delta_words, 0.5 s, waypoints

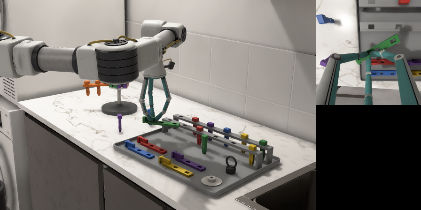R -13 504 1411, -1 100 0, 22 1 -97, 6, tips 0 -8 199, 8 5 199, -8 5 200. Base. Camera 588, 0 31 95, 100 0 0

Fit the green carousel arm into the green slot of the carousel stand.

R left 61 up 43 away 96 tipnear 1 cw 40 close 6t500506498i493497498m509492496 B500500500
